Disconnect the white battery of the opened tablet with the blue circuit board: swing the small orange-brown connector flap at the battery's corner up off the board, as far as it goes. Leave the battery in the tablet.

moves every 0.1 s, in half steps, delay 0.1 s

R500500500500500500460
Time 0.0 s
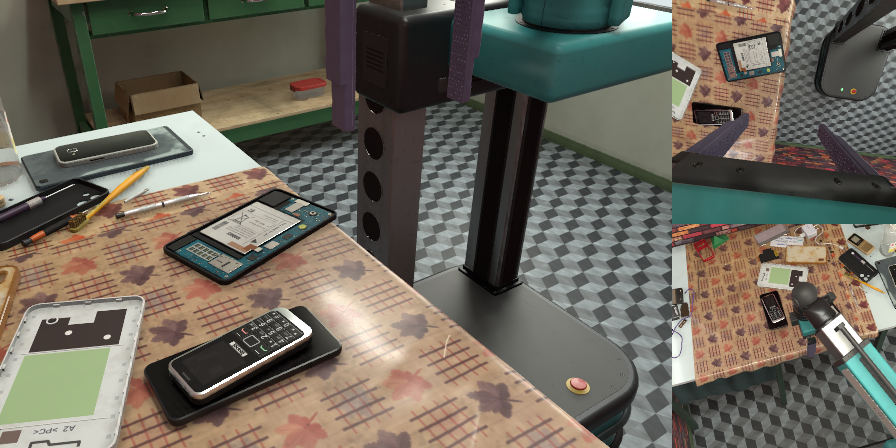C531 R517554392500600500585500553128e530491412

R491506500503498504460
R474514502510496507460
R456526502518492514500
R443536501522490518500
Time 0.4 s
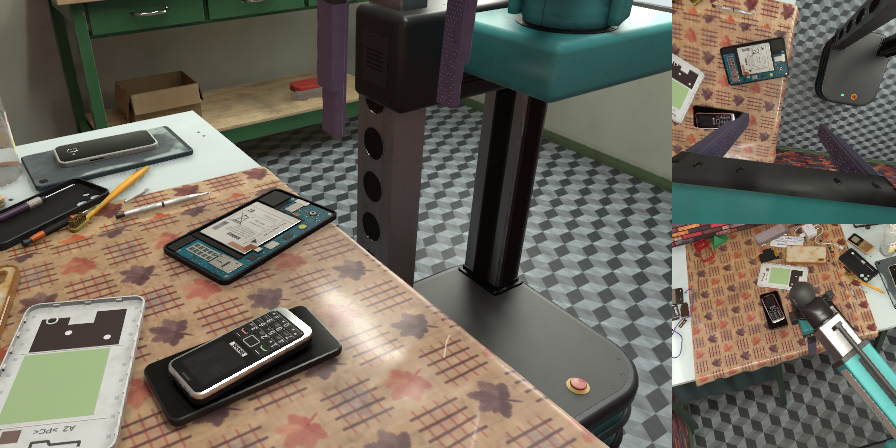C531 R513556393496600505584501555125e529493410

R436540502523488521460
R436542502524488522460
R439544504524488522460
R440546502524488522465
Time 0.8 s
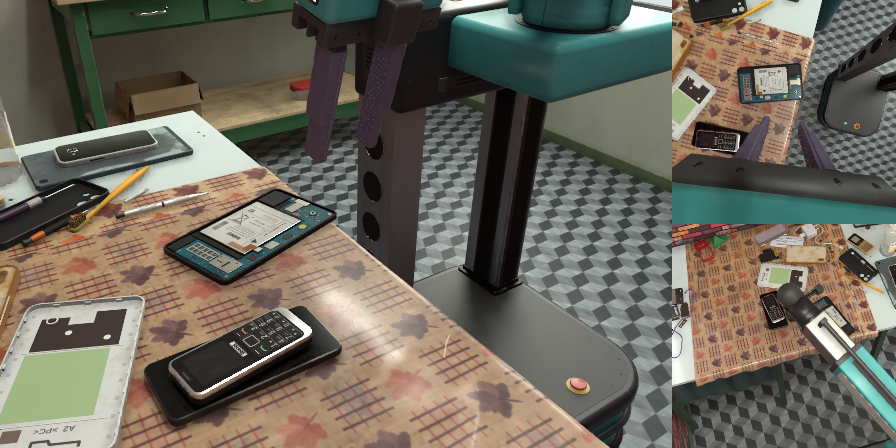C531 R500565393481596521579502562042e526501401

R442548503524486522500
R446550503524486522500
R449552502524488522500
R452552501523488521500
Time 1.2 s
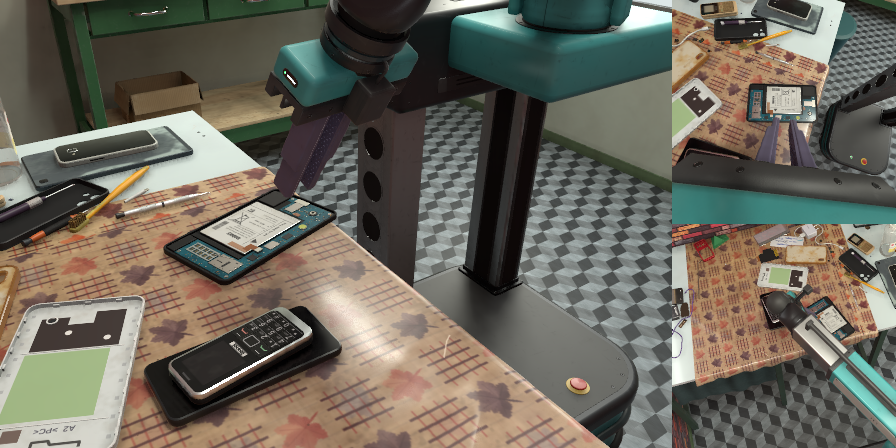C531 R486577394462585536571502570018e526519390

R459552501523488521500
R466550500521488520500
R475542500517490516500
R483532502512494511500
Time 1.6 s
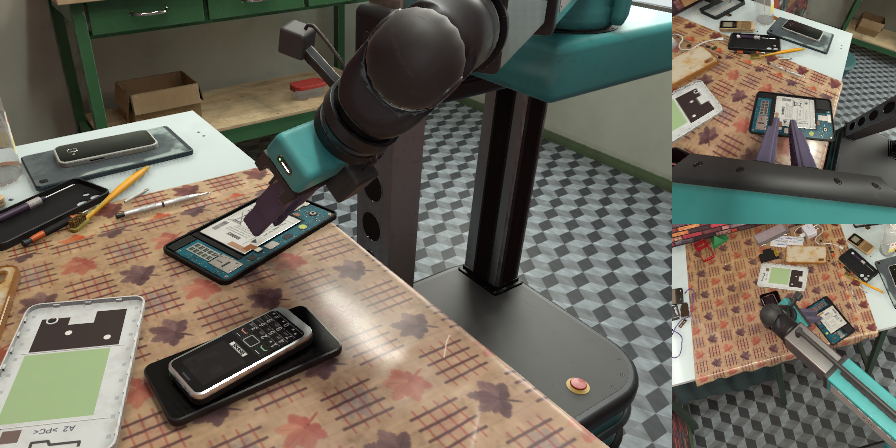C531 R479587394449574544566501576018e527532385

R490518502507496508500
hold
hold
R500500500
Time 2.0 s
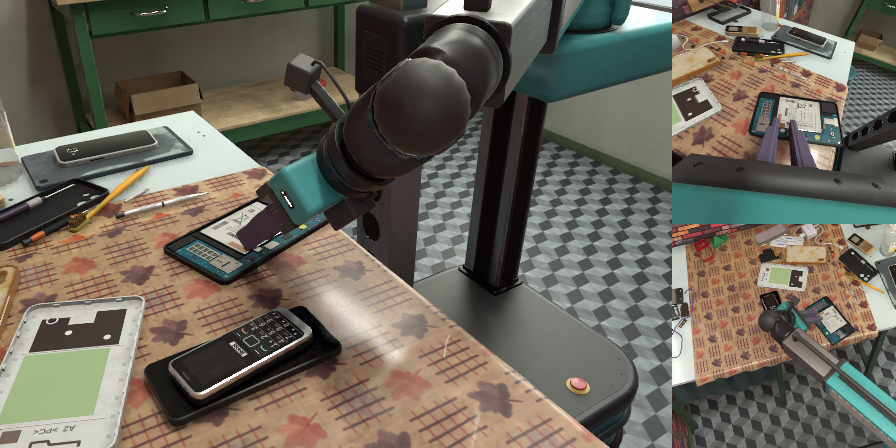C531 R477590394444569546564500577018e528539384

R500502500
R500506500
R498510499
R497510501
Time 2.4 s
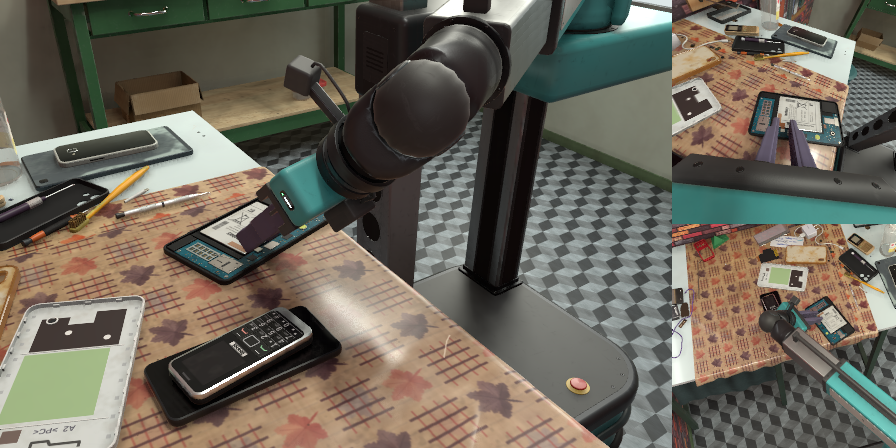C531 R477591394444569546564500577018e528540384

R497510501
R499508502
R499508502
R499508502
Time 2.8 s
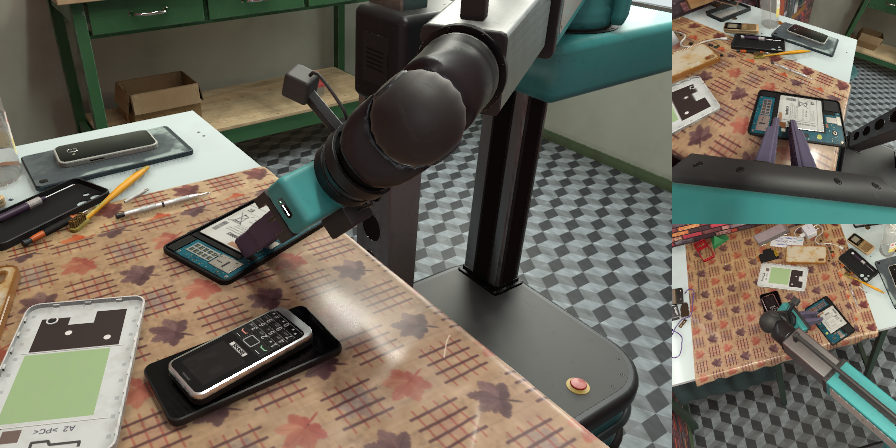C531 R477592394444569546564500577018e528541384

R501500498
hold
hold
hold
